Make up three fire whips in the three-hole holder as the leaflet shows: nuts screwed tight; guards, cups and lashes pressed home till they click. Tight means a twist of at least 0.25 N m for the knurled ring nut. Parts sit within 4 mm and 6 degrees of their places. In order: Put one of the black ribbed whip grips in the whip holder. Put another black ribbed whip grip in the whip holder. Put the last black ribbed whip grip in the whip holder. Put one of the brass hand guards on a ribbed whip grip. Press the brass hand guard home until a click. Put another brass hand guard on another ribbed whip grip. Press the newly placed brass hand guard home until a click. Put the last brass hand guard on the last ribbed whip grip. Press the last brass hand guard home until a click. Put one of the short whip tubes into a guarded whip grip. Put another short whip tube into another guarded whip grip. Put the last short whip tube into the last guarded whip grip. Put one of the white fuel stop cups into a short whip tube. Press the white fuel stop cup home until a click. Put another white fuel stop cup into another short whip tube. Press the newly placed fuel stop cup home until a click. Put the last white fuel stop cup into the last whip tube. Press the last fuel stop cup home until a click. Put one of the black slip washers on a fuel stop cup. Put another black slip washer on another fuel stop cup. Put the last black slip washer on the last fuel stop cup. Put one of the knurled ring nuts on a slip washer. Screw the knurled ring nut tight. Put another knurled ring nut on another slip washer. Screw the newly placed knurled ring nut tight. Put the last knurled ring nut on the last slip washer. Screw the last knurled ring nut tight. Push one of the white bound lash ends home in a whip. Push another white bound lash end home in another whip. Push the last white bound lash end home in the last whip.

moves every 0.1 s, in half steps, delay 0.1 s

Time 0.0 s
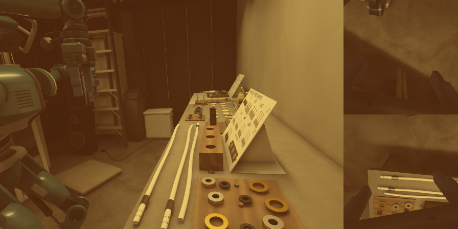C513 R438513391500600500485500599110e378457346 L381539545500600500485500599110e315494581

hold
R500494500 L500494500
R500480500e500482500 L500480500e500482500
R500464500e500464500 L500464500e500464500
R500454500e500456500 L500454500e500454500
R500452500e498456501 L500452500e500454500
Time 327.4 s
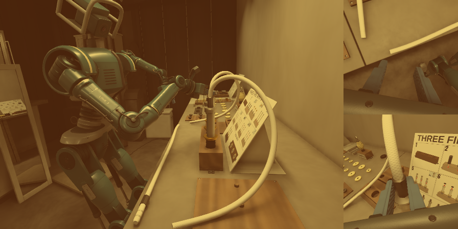C513 R549535498579533552555500416022e461547417 L495559582524594476430500429048e418474620

R504496498497502495526
hold
hold
R498504501
hold
hold
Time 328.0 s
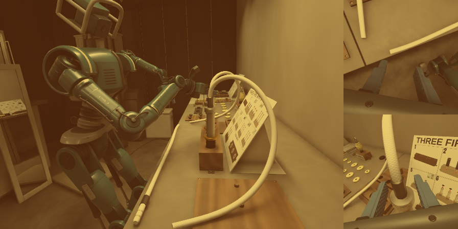C513 R549534498580531551554498416048e461547417 L495559582525594476430500429048e418474620

hold
hold
hold
R487494491
R471488481
R461484475
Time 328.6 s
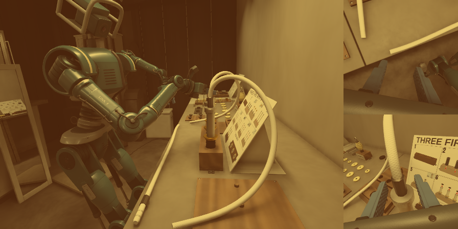C513 R547534497580531551554497416048e460547417 L495559582524594476430500429048e418474620

R454486469499498503500
R448498463493492513500
R446508458486488521500
R443516448481486525500
R438524439479484526500
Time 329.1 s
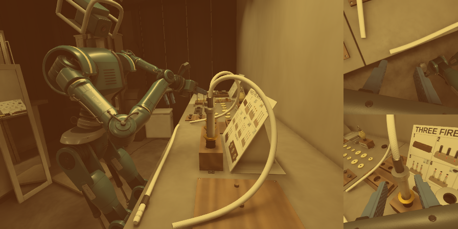C513 R533533487573543553559498420048e457546405 L495559582524594476430500429048e418474620

R438528435479484526500
R439532432479484526500
R443534430477482525500
R447536428476482523500
R448538427476484523500
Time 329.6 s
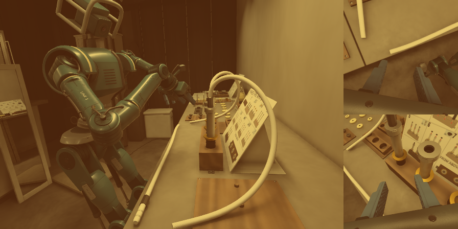C513 R517541468552568551571498430048e450538387 L495559582525594476430500429048e418474620

R449538425476484523500
R454538425475484521500
R455540424474484520500
R457542423474484520500
R460542424474486520500
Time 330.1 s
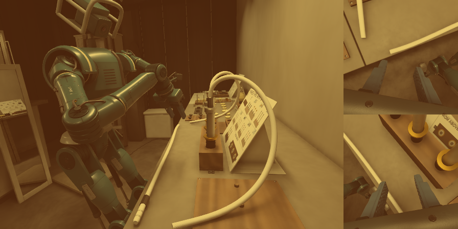C513 R503551447530587539581498442048e441530374 L495559582525594476430500429048e418474620

R463542425472486520500
R464542424471484519500
R466542423472484516500
R465544421472484516500
R468544422471486514500
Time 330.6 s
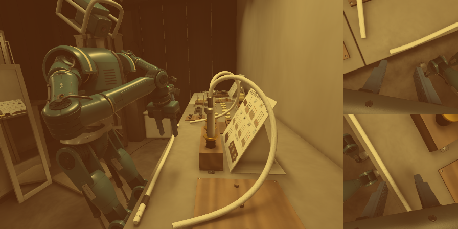C513 R492564424508599515590500456048e432524367 L495559582525594476430500429048e418474620

R468542422470486512500
R470540421470484512500
R472540420470484512500
R472540420470486511500
R470540421469486509500
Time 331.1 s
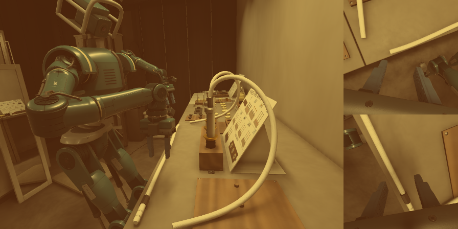C513 R484574404497599491595500469048e427522364 L495559582525594476430500429048e418474620

R470540421469484509500
R471538423470486508500
R474528435474488506500
R481520453482492504500
R490510476490496503500
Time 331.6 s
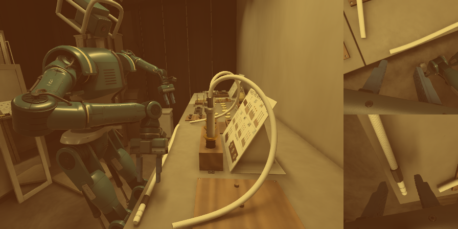C513 R476584384492593464598501481048e420520361 L495559582525594476430500429048e418474620

hold
R500500500
hold
R498504501500500500486
R493522504500498500500
R488540504
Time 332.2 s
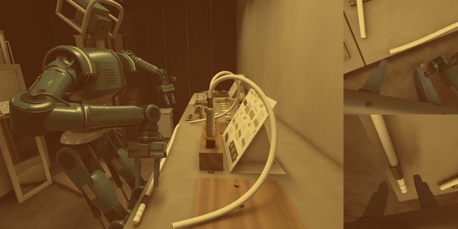C513 R475586382492592461598501483041e419520361 L495559582525594476430500429048e418474620

R488546495502498499500
R494542487
R498534487
R500524491
R497512495
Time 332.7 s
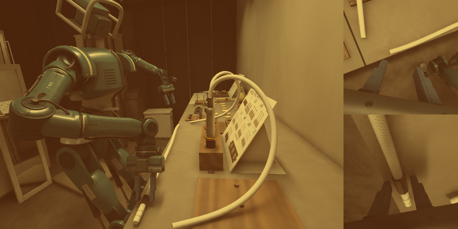C513 R473596380493592462599501484034e417522362 L495559582524594476430500429048e418474620

hold
hold
hold
R500500500500500500466
hold
hold
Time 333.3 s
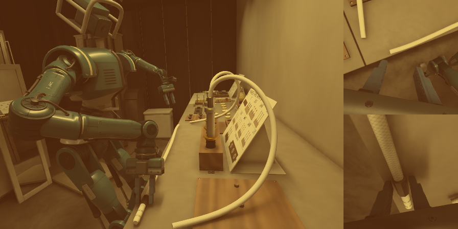C513 R473597379493592462599501484025e417522362 L495559582525594476430500429048e418474620

hold
hold
hold
R498482501
R495452503504502498500
R492422506510502497500
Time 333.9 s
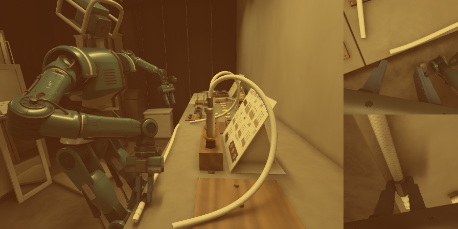C513 R472594379493592462599501484022e417522361 L495559582524594476430500429048e418474620

R490404512516502496500
R491396518521504496500
R496394524521504496500
R505396529522502496500
R512396532524502495500
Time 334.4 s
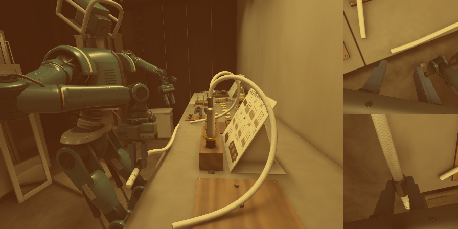C513 R471567384496598478598499481022e410509357 L495559582525594476430500429048e418474620

R517398534524504495500
R519398538525504496500
R524400539525504496500
R528402542524504495500
R529402544525502492500e546490506
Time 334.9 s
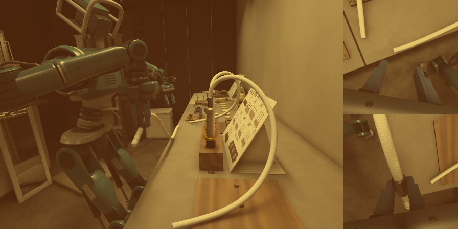C513 R477536396502600504597499477022e415505357 L495559582524594476430500429048e418474620

R530402543525502492500e548486507
R533404544526504494500e546474506
R537404547526504494500e546462508
R538404550526504494500e550466511
R539410552527506491500e553474516
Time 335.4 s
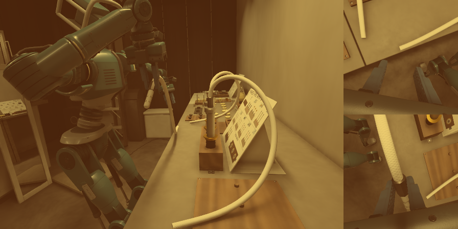C513 R487509409509596528596499473022e429497360 L495559582524594476430500429048e418474620

R543416559529508490500e542470517
R545422565530510488500e537472515
R546434571531512487500e535484516
R548450574530516485500
R549468576530518485500
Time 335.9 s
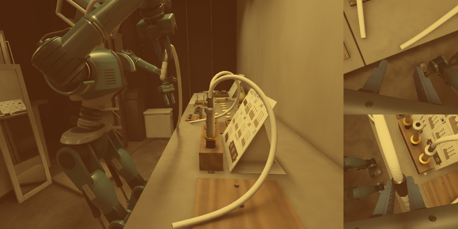C513 R498491425521585549593497464022e439492364 L495559582524594476430500429048e418474620

R546484575528520484500
R544500574526522485500e521526510
R542514575525524483500
R542528575525526483500
R540538572523528484500
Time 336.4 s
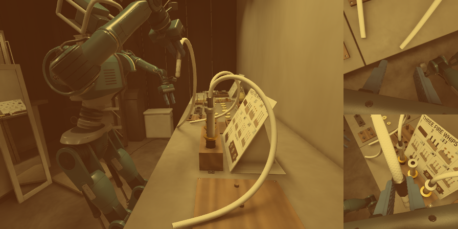C513 R511489446544567560583495445022e446496368 L495559582524594476430500429048e418474620

R536546569522526485500
R535554565520526486500
R530558561518526487500
R527560558516526488500
R525562555514524488500
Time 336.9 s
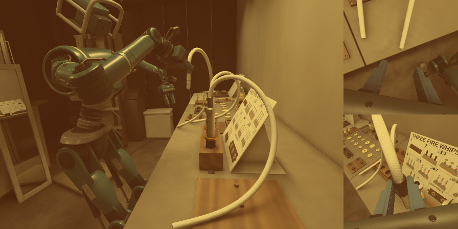C513 R521505466568548556564498423022e453508374 L495559582525594476430500429048e418474620

R525562550514522488500
R518546536511518490500
R505520515
R499504503
hold
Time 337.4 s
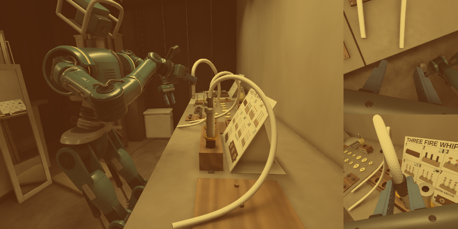C513 R525515474577539550554500416022e457519381 L495559582524594476430500429048e418474620

hold
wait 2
R500498500502500499500
hold
hold
R512500496
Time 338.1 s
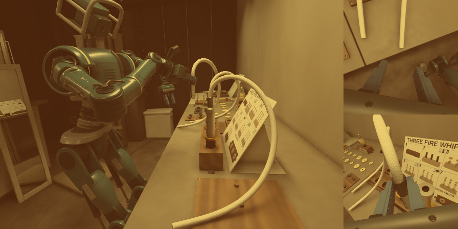C513 R525515474577539550554500416022e457519381 L495559582524594476430500429048e418474620

R525500492
R539498489
R547498488501500497500
R551500486
R548502485
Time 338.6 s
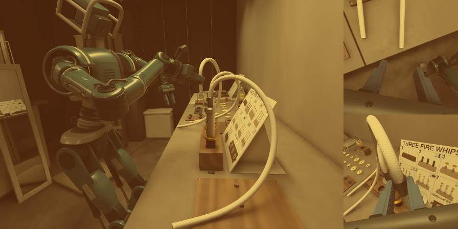C513 R534515471578539550554500416022e458519382 L495559582525594476430500429048e418474620

R537504488502500499500e506490504
R523508493
R513510496
R505512497
R502516499
